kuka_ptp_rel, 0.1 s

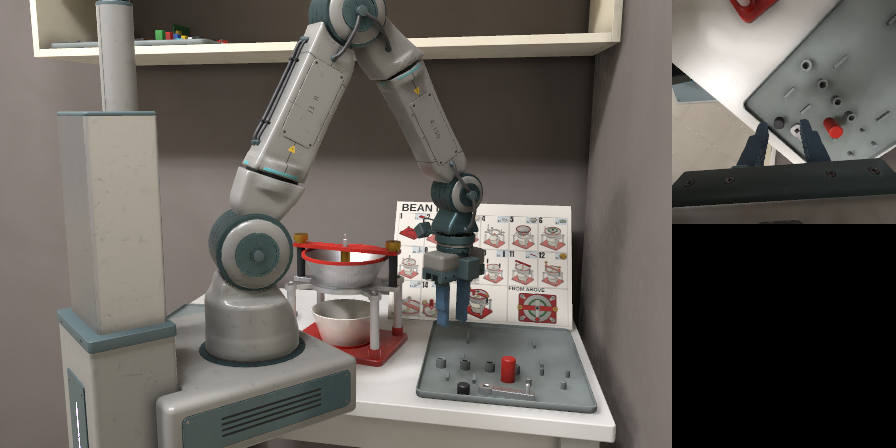R joints 18 19 5 131 -2 31 -102, 418 -84 131, 0 1 -100, 100 2 0, 37. Torso joints 489. Base. Camera -402 -861 495, 58 80 -17, 81 -59 0

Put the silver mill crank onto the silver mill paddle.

PTP_REL {A1 2.69, A2 3.06, A3 1.01, A4 -1.76, A5 -2.33, A6 -1.31, A7 -6.66}
